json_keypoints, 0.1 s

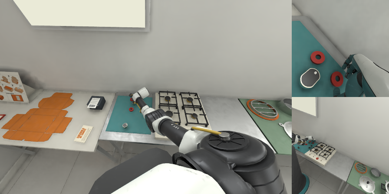R 640 -260 22, 0 -1 -100, 97 -26 0, 35, tips 15 13 111, 15 81 112, 6 44 74, -10 40 66, -21 39 59. Base. Head -26 49. Camera 63 -37 760, 59 -29 -75, -44 -90 0
{"arm": {"points": [639.3, -258.9, 142.1, 613.1, -252.7, 22.0, 666.1, -266.8, 22.2], "thumb": [15.3, 12.5, 110.7], "index": [15.1, 81.0, 111.7], "middle": [6.2, 43.6, 74.3], "ring": [-9.6, 40.5, 66.3], "little": [-21.2, 39.1, 59.4]}, "base": [0.0, 0.0, 0.000], "head": [-0.451, 0.851]}

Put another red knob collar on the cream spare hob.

{"arm": {"points": [638.6, -259.0, 128.9, 612.5, -252.7, 8.8, 665.6, -266.8, 9.1], "thumb": [15.0, 11.8, 110.9], "index": [15.1, 80.9, 111.7], "middle": [6.2, 43.2, 74.1], "ring": [-9.7, 40.5, 66.3], "little": [-21.0, 39.0, 59.4]}}
